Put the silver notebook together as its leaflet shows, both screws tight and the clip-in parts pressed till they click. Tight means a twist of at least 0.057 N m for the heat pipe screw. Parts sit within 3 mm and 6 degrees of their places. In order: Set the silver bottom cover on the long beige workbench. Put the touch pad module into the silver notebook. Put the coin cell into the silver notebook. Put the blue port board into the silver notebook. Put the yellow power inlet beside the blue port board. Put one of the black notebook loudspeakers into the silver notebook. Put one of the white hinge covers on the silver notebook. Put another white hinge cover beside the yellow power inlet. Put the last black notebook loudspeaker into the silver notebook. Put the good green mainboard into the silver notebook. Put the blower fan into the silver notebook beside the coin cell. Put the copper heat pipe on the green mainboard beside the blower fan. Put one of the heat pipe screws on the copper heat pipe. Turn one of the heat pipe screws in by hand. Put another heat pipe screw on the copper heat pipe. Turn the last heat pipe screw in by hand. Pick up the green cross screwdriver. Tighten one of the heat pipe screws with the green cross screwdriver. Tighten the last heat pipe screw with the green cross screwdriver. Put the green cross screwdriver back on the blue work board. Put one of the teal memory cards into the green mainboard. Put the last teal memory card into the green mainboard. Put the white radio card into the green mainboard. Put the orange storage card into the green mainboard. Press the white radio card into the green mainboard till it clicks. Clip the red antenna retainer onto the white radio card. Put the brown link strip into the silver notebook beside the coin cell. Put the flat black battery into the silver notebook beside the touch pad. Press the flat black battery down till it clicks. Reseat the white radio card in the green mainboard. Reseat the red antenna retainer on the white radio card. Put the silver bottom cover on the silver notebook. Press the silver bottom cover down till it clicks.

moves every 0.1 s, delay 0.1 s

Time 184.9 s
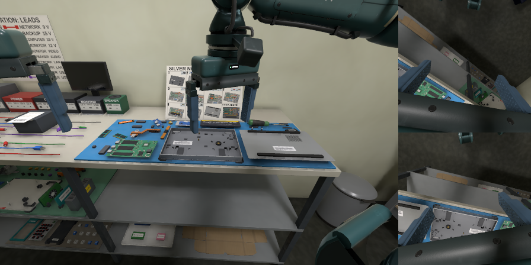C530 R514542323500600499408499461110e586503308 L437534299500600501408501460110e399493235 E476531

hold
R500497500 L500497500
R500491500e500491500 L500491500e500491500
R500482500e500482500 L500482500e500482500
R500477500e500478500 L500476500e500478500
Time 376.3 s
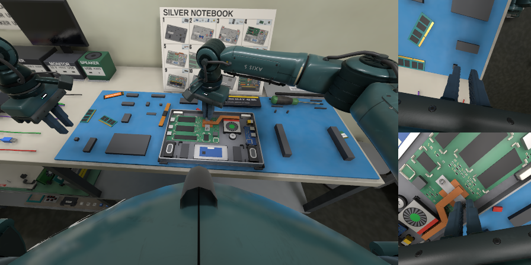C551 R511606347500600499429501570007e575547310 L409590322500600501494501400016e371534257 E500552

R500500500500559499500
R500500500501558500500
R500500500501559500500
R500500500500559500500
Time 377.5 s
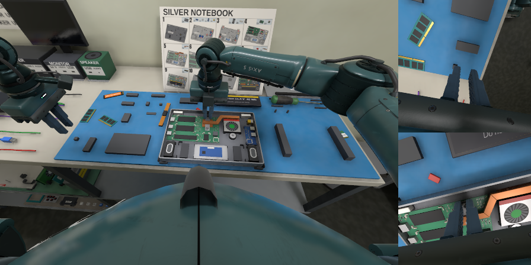C551 R511605347500600499598500478007e575549309 L409590322500600501494501400016e371534257 E500552

R500500500500559500500
R500500500500559500500
R500500500500559500500
R500500500500555500500
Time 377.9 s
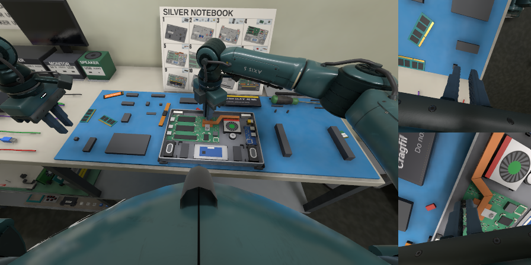C551 R511605347500600499534499406007e575551309 L409590322500600501494501400016e371534257 E500552

R500500500500534500500
R500499500500512500500
hold
hold
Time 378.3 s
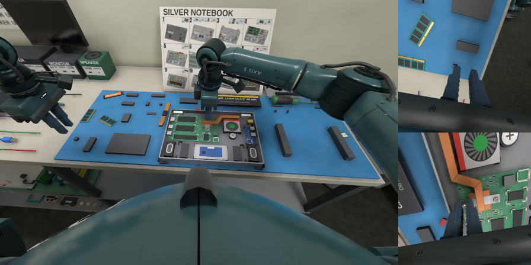C551 R511605347500600499493499400007e575552309 L409590322500600501494501400016e371534257 E500552

R500499500500500500500
hold
R500500500500487500510
R500500500500463500505
R500500500500447500500
R500500499500442500500
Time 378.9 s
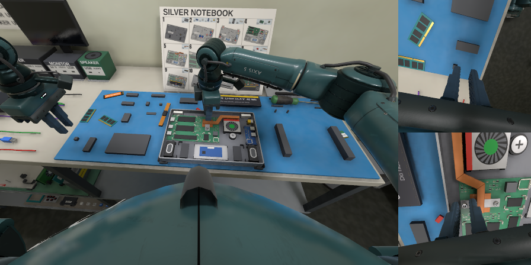C551 R511605347500600499519499402017e575551309 L409590322500600501494501400016e371534257 E500552

R500500500500441500500
R500500500500440500500
R500500500500441500500
R500500500500441500500
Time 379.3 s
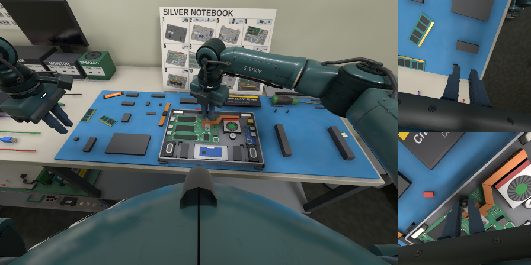C551 R511605347500600499593500463012e575549309 L409590322500600501494501400016e371534257 E500552

R500500500500441500500
R500500500500441500500
R500500500500441500500
R500500500500441500500
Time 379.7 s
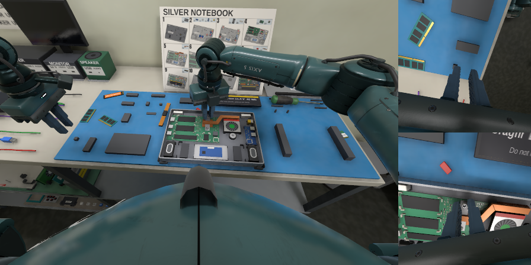C551 R511605347500600499592500539012e575548310 L409590322500600501494501400016e371534257 E500552

R500500500500442500500
R500500500500441500500
R500500500499440500500
R500500500499440500500
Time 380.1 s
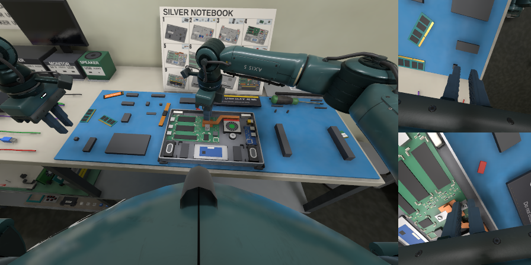C551 R511605347500600499527501596012e575547310 L409590322500600501494501400016e371534257 E500552

R500500500500442501500
R500500500500441501500
R501500500500440500500
R500500500500441500500
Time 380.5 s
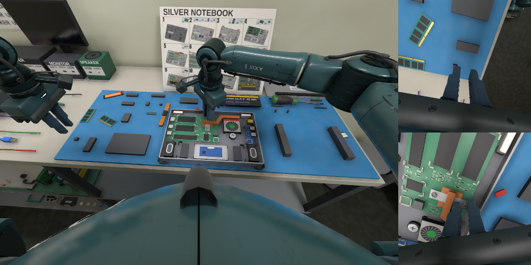C551 R511605347500600499433501574012e575546310 L409590322500600501494501400016e371534257 E500552

R500500500500441500500
R500500500500441500500
R500500500500442500500
R500500500500441500500
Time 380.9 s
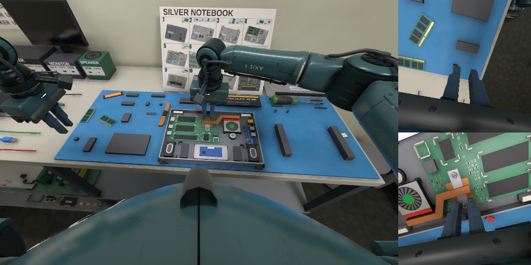C551 R511605347500600499400500505012e575546310 L409590322500600501494501400016e371534257 E500552

R500500500499454500488
R500500500500478500500
hold
R500500500500500500500
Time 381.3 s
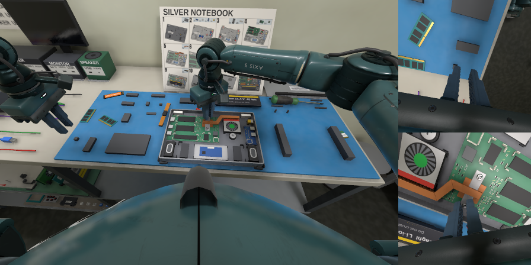C551 R511605347500600499417499444008e575546310 L409590322500600501494501400016e371534257 E500552

R500500500500514500500
R500500500500537500500
R500500500500554500500
R500500500500559500500
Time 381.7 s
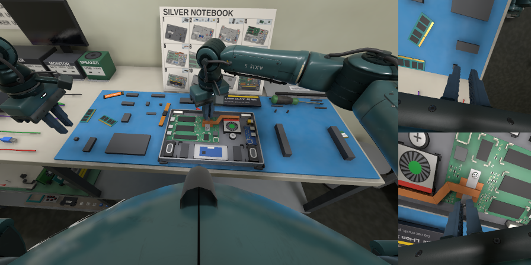C551 R511605347500600499406499467007e575546310 L409590322500600501494501400016e371534257 E500552

R500500500500559500500
R500500500500559500500
R500500500500560500500
R500500500500560500500
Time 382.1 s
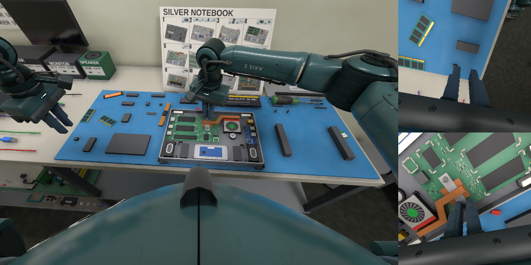C551 R511605347500600499415500552007e575547310 L409590322500600501494501400016e371534257 E500552

R500500500500559500500
R500500500500559500500
R501500500500558500500
R501500500500559500500
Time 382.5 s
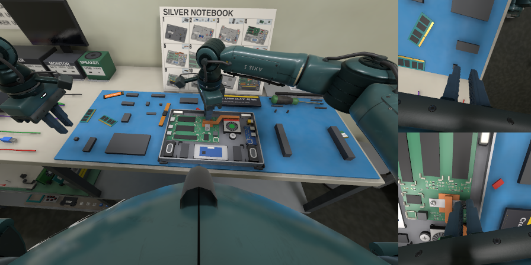C551 R511605347500600499500501600007e575548310 L409590322500600501494501400016e371534257 E500552

R501500500500559499500
R500500500500559499500
R500500500500550499500
R500500500500535500500
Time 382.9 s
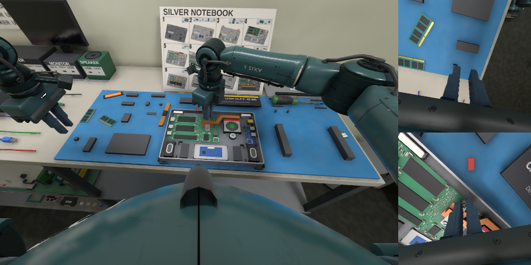C551 R511605347500600499570501571007e575549310 L409590322500600501494501400016e371534257 E500552

R500500499500524500500
R500500499500520500500
R500500499500519500500
R500499499500519500500
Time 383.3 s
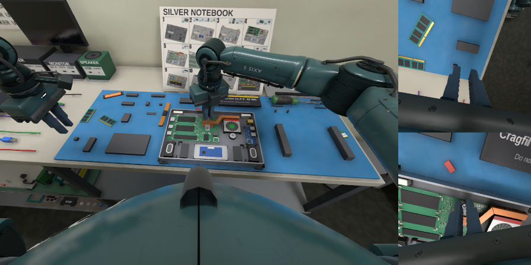C551 R511605347500600499594501535007e575549309 L409590322500600501494501400016e371534257 E500552

R500499499500528500500
R500499499500544499500
R500499499500555499500e499499500
R500499499500558500500
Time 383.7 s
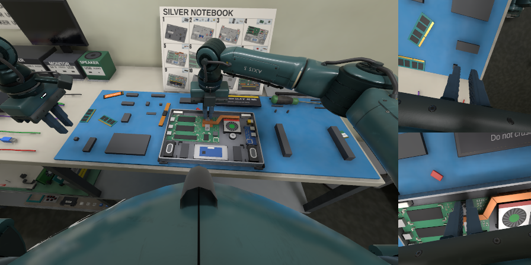C551 R511605347500600499598500478007e575550309 L409590322500600501494501400016e371534257 E500552

R500499499500559500500
R500499499500559500500
R500499499500550500500
R499499500499534500500
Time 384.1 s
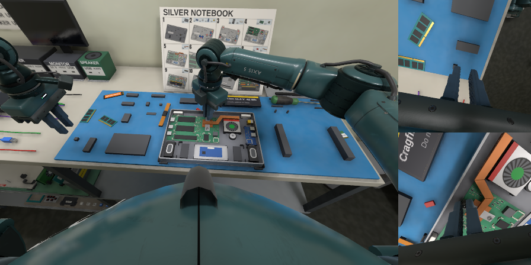C551 R511606347500600499546499411007e575551309 L409590322500600501494501400016e371534257 E500552

R499499500499523500500
R499499500500520500500
R500499500500519500500
R500499500500519500500
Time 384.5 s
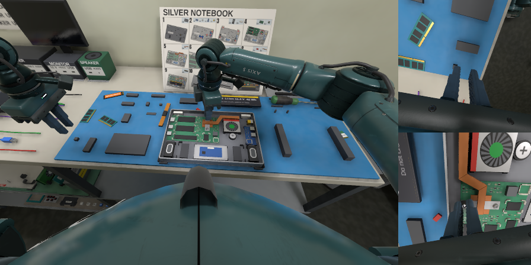C551 R511606347500600498510498401007e574552309 L409590322500600501494501400016e371534257 E500552

R499499500500515500500
hold
hold
R499499500500500501500
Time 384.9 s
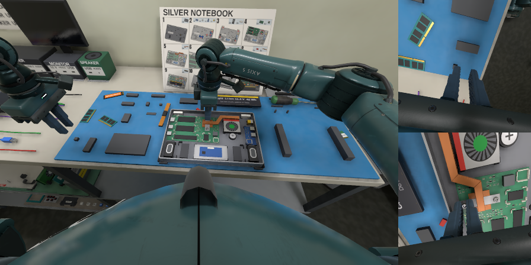C551 R511606347501600498493498400007e574552309 L409590322500600501494501400016e371534257 E500552

hold
hold
R500499500500475500510
R500499500500450500505
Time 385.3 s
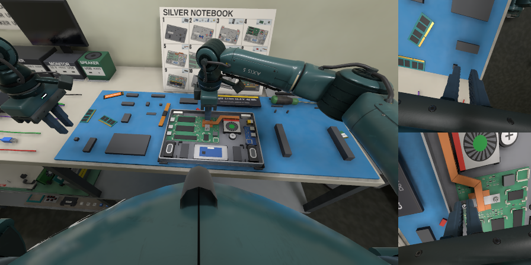C551 R511606347500600498498498400007e575552309 L409590322500600501494501400016e371534257 E500552

R500500500500442500500
R500501499500442500500
R500501500500440500500
R501500500500441500500
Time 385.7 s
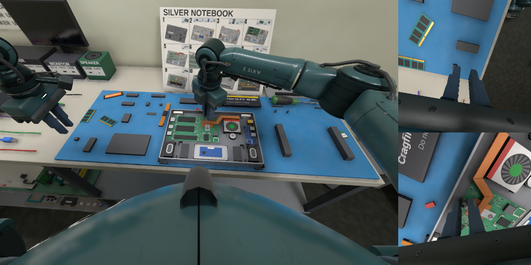C551 R511606347500600499567499426012e575551309 L409590322500600501494501400016e371534257 E500552

R501500500500441500500
R500500500500441500500
R500500500499441500500
R500500500499441500500
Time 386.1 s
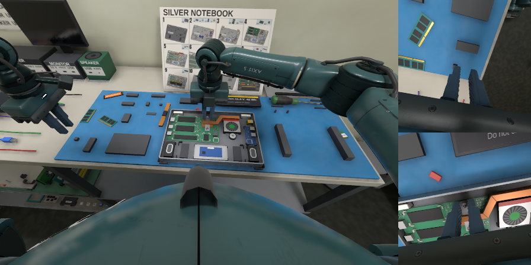C551 R511606347500600499598500517012e575549310 L409590322500600501494501400016e371534257 E500552

R500500500500440501500
R500500500500441501500
R500500500500441500500
R500500500500441500500
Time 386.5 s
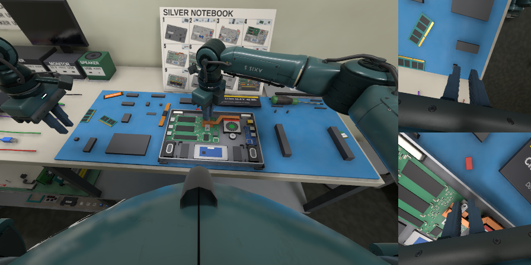C551 R511606347500600499548501588012e575548310 L409590322500600501494501400016e371534257 E500552

R500500500500441500500
R500500500500442500500
R500500500500441500500
R500500500500441500500
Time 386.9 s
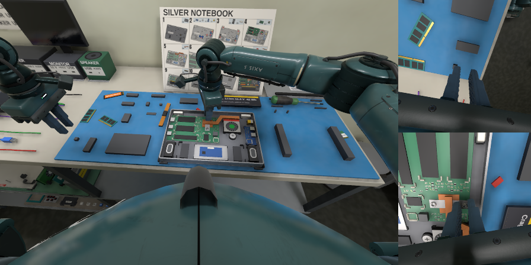C551 R511606347500600499461501592012e575547310 L409590322500600501494501400016e371534257 E500552

R500500500499441500500
R500500500499440500500
R500500500500441500500
R500500500500441500500
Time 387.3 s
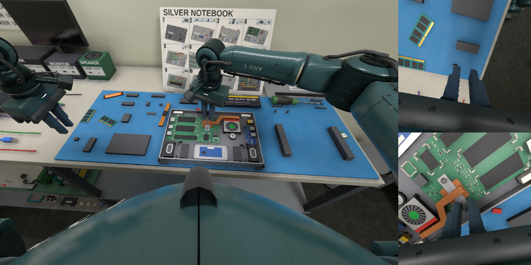C551 R511606347500600499404500526012e575546310 L409590322500600501494501400016e371534257 E500552

R500500500500441500500
R500500500500445500488
R501500500500466500500
R500500500499488500500
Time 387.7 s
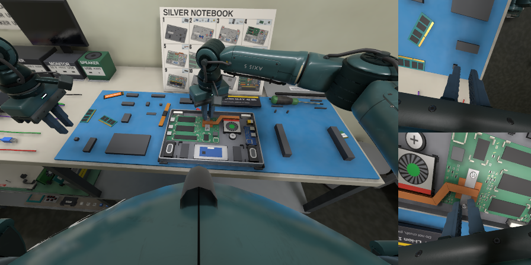C551 R511606347500600499415499448008e575546310 L409590322500600501494501400016e371534257 E500552

hold
R500500500500504500500
R500500500500525500500
R500500500500547500500
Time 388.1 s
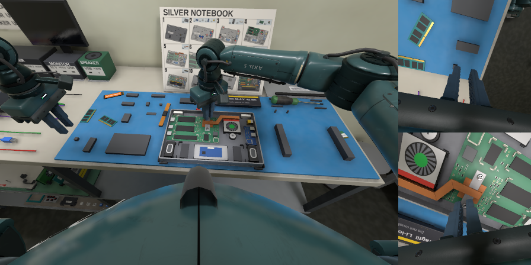C551 R511606347500600498413499450007e575546310 L409590322500600501494501400016e371534257 E500552

R500500500500557500500
R500500500501559500500
R500500500501559500500
R500500500500559500500
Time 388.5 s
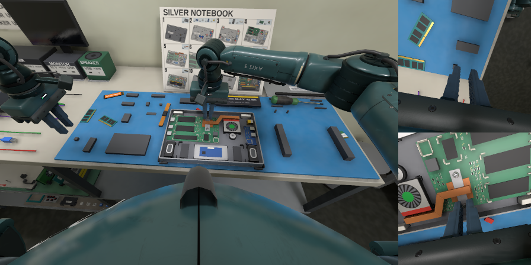C551 R511606347500600499402500522007e575546310 L409590322500600501494501400016e371534257 E500552

R500500500500560500500
R500500500500559500500
R500500500500558500500
R500500500500559500500
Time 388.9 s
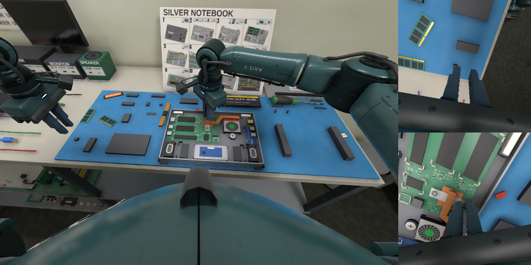C551 R511606347500600499456501590007e575547310 L409590322500600501494501400016e371534257 E500552

R501500500500559500500
R501499500500560500500
R500499500500559499500
R500499500500559499500
